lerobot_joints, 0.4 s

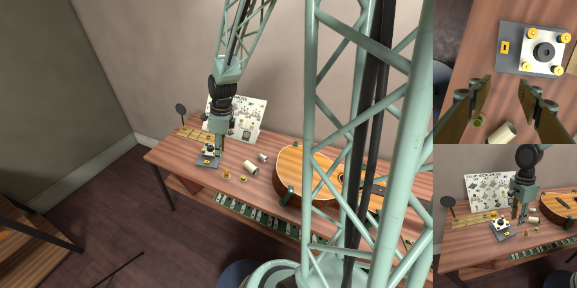R joints -14 22 126 0 32 -58, 591 144 123, 2 1 -100, 95 -30 2, 54. Torso joints 17. Base. Head -5 42. Camera 63 203 653, 74 -6 -67, -8 -100 0
{"j1.pos": -14.3, "j2.pos": 21.5, "j3.pos": 125.8, "j4.pos": 0.3, "j5.pos": 31.6, "j6.pos": -58.2, "grip.pos": 30, "t1.pos": 16.9, "forward.pos": 0.0, "left.pos": 0.0, "turn_left.pos": 0.0, "pan.pos": -4.6, "tilt.pos": 42.0}

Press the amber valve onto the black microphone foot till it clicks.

{"j1.pos": -12.9, "j2.pos": 19.3, "j3.pos": 134.0, "j4.pos": 0.0, "j5.pos": 26.7, "j6.pos": -59.4, "grip.pos": 30, "t1.pos": 16.8, "forward.pos": -0.2, "left.pos": 0.1, "turn_left.pos": 0.0, "pan.pos": -4.6, "tilt.pos": 42.0}
